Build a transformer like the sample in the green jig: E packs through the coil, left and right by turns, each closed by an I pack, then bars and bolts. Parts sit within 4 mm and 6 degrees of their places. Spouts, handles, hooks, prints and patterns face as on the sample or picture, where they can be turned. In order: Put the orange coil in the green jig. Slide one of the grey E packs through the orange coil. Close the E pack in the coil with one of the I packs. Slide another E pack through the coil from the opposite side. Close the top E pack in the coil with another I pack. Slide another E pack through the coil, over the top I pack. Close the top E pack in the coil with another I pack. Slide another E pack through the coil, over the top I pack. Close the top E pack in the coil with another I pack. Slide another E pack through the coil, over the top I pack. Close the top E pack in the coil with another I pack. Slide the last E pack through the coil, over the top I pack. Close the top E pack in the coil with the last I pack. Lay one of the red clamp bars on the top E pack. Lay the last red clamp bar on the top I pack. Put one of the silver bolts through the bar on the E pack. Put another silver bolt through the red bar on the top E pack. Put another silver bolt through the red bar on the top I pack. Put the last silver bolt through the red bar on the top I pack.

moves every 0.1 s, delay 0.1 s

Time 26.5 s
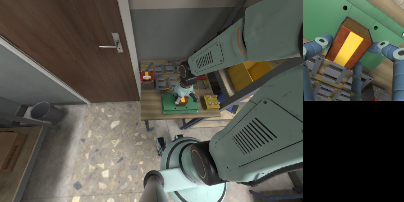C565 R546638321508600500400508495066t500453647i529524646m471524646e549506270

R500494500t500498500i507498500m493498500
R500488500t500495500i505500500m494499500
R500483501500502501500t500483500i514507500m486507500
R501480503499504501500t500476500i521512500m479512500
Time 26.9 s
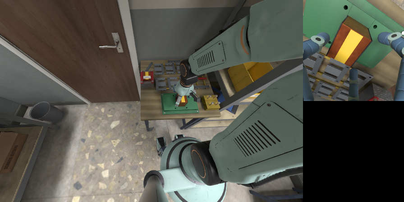C565 R546636321509600500400509495090t500447647i546527647m454527647e550505267

R501478508498508502500t500482500i518510500
R500479513497512503500t500490500
R500483518496515504500t500495500
R499489521496516504500
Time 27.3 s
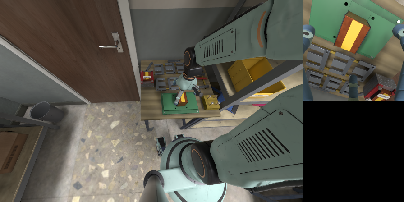C565 R546626324505600497400505507138t500424647i567539647m434538647e551504263

R498497524496517504500
R496505525497517505500t500501500
R495512526497517505500
R495517527498517505500
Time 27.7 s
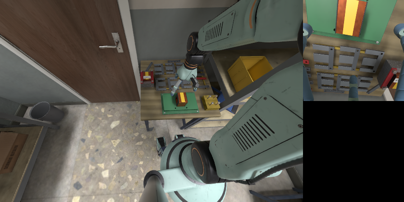C565 R545625334497600491405500531141t500421647i568539647m433538647e551506272

R494521528498517505500
R493523527499516506500
R493523525499516506500
R493523524499517506500
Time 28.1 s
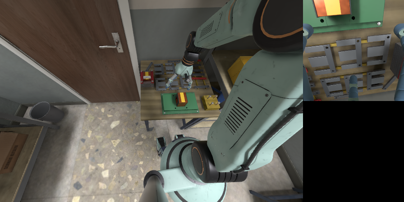C565 R542633345487599490416495554140t500422647i568539647m433538647e551513287

R493522522500517506500
R493520520500517506500
R494515517501516505500
R495511513501514505500
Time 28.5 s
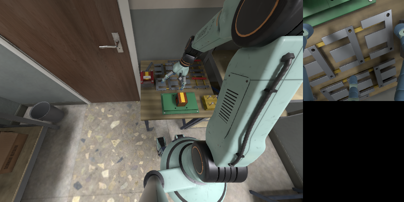C565 R539643355476597493433489574140t500422647i568539647m433538647e552520298

R497507508501510504500
R498504504500506502500
R499501502
hold
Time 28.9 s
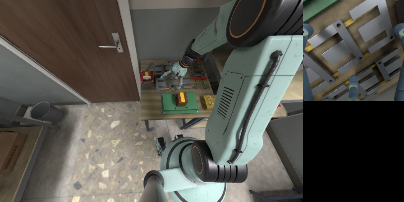C565 R537646359470595497446486583140t500422647i568539647m433538647e553523302

hold
hold
R497503500501500501500
R494507500
R492511500
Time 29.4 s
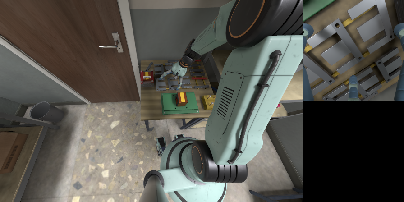C565 R536647360470595498447485583140t500422647i568539647m433538647e553523302

R492513499
R495512499
R498510500
R500506502
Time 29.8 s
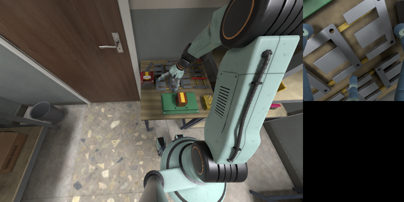C565 R534652360469595498447484583140t500422647i568539647m433538647e552525304

R500502505
R500500506501500500500
R500500505
R500500501
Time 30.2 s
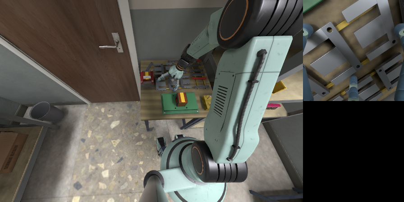C565 R533653361469595499447484583140t500422647i568539647m433538647e552527306

R500500497i495497500m505497500
R500500496500500501500i490494500m510494500
Ri491495500m510494500
Ri491495500m506497500
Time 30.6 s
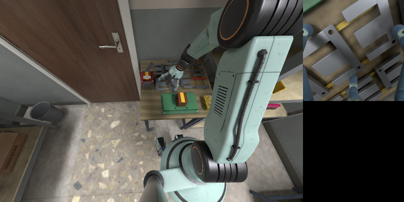C565 R533653361469595499447483583132t500422647i563536647m438536647e552527306

Ri491495500m497502500
Ri491495500
Ri491495500
Rt500506501i499499500m504497501
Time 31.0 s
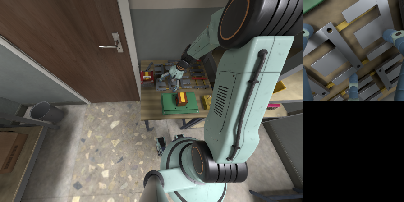C565 R533653361468595499447483583122t500422647i551530647m439535647e552527306

Rt500513502i492495500m514492502
Rt500505500i497498500m508495500
Rt500501499i496498499m498501499
Rt500507500i496498499m503495500
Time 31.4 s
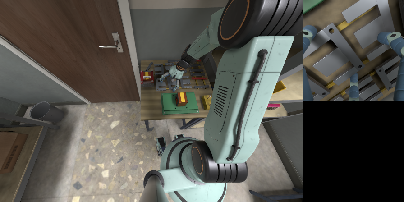C565 R533654361468595499447483583112t500427647i545525647m443535647e552527306

R500498500t500516502i488493499m512490502
R500494500t500521502i482490497m523485501
R500488499500500499500t500518502m523484501
R497483496t500523500i486492496m525478498
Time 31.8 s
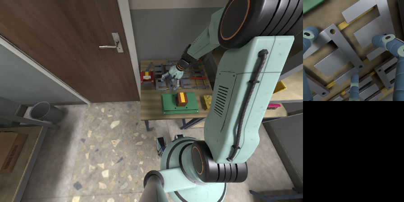C565 R533653361468595499447483583102t500430647i534520646m444537647e552526305

R493481491i492496498m521476498
R484481481i496498499m519475499
R477483470m517473499
R474486462500501500500
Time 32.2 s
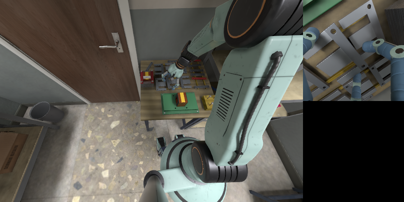C565 R530645356469595499447483583090t500432646i521513642m448540646e550521299

R476490457
R485495453m518471499
R495499452499500500500
R502505455499501500500
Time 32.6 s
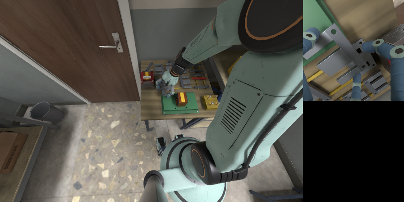C565 R520642338469595500448483584090t500432646i521513642m447540646e547513286

R505510460
R505509471
R503506483
R502503492t500522501m518471499
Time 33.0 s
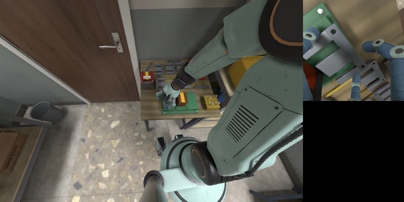C565 R521645322469595500449483584090t500432646i521513642m446539646e548509279

hold
hold
hold
R503501501500501498500
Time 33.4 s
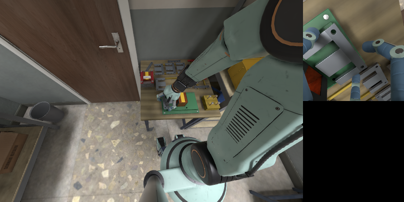C565 R522646320469595499449483584091t500432646i521513642m445538646e548509279

R506503501500502496500
R509503501500502496500
R511503500500502497500
R514501500
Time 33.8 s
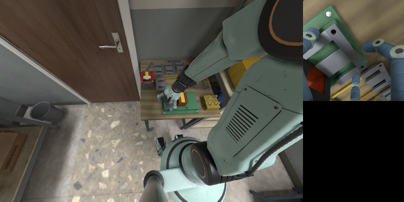C565 R524647320472596500450485585091t500432646i521513642m445538646e548510280

R518500501
R523500501
R526500501t501522501m518471499
R523499501
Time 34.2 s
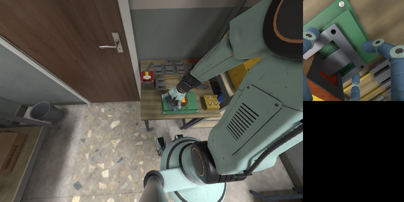C565 R532648320473596500451486586091t500432646i521513642m445538646e550510280

R517500501
R509502500
R503503500
R500502500
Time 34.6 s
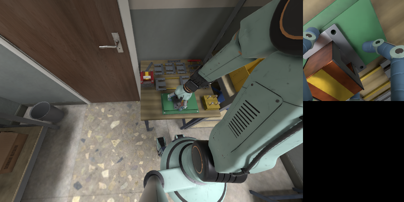C565 R539648321473596500451486586091t500432646i521513642m444538646e553510281

hold
hold
R500502500501500501500t500511501m512488501
Rt500499500m500499500
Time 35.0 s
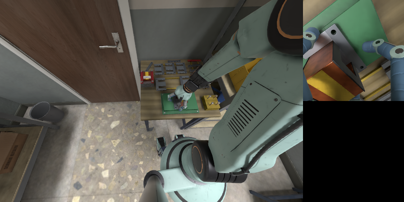C565 R539649321474596500451487586091t500432646i521513642m444538646e553510282

Rt500498500i502501500m498501500
R500501501t500496500i504502500m496501500
Rt500493500i516509503m490503501
R500499501t500485499i537521505m485504500
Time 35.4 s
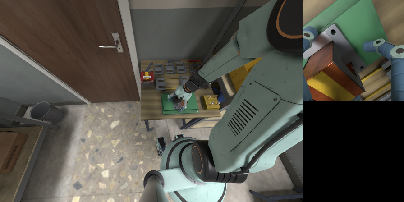C565 R539649321473596500451486586097t500428645i523514642m442540646e553510282

R500494500t500487499i541524504m489501500
R500489499500501500500t500503502i519511500m502495501
R501487500500503499500t500503502i512507498m500498501
R503487501501506499500t500506501
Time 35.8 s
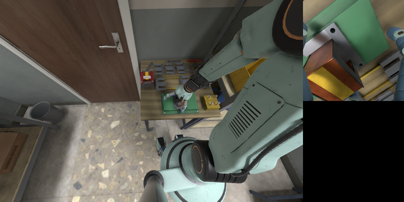C565 R539646321473596500451486586142t500416645i561535648m429542646e553509279

R506485503501511498500t500503500m500499500
R509482503501515497500m504497500
R511482504501517497500t500502500
R511483506500519497500i501500500
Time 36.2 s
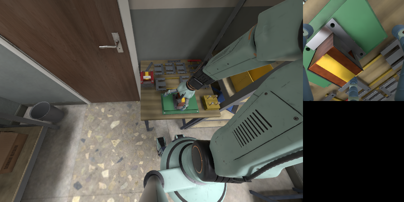C565 R542640322476597506465486592139t500422647i565538647m432539647e553506271

R510484508500519497500
R510485508500519497500
R510487508500519497500
R510488509500519496500
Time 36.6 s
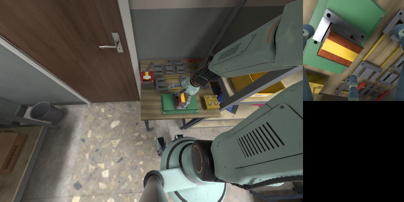C565 R547633325483598512492486599137t500424647i566538647m433538647e552504263

R510490511500519496500
R510491512500519497500
R510493512499519497500
R510495513499519497500
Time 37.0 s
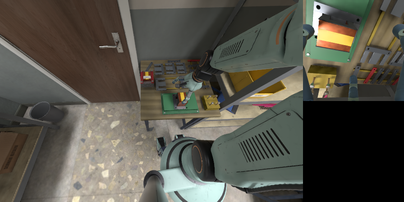C565 R551628329492598515519486597137t500424647i566538647m433538647e552503260

R510497514499519497500
R510498516498519497500
R510500517498519497500
R510502518498519497500
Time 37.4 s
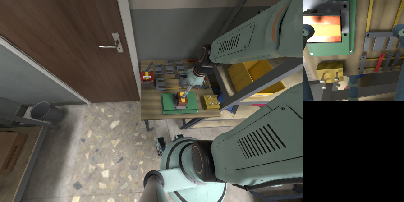C565 R556626336500599514545487588137t500424647i566538647m433538647e552504264

R509504519498519497500
R509505520498519497500
R510507521498519497500
R511508522498519498500
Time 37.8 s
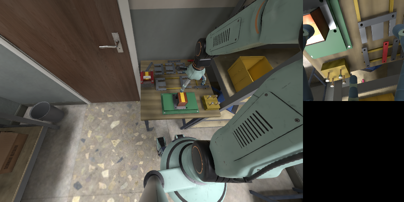C565 R560628344508599510568487572137t500424647i566538647m433538647e552507273

R511509523498519498500
R511510524498519498500
R512511525498519498500
R513511526497518499500
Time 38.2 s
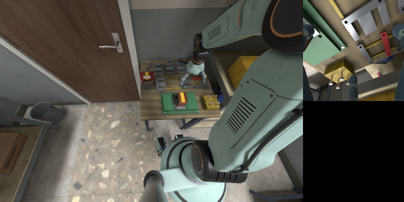C565 R565632353513599503585487550137t500424647i566538647m433538647e553512286

R514512527497518499500
R514513528497519499500
R515513529497519499500
R517513530498518499500
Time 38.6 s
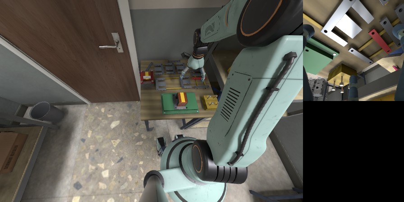C565 R571637365514599494596488525137t500424647i566538647m433538647e556522300

R518512530498518499500
R519512531497519500500
R521512533497519500500
R523512535497518500500
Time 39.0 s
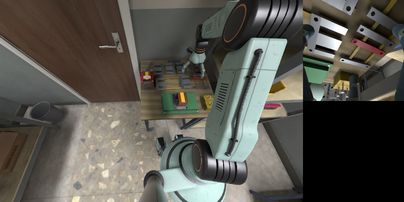C565 R579642378512598486599488497137t500424647i566538647m433538647e560535313

R523510534498517501500
R522508531498516501500
R518504523499512500500
R512503515500507500500
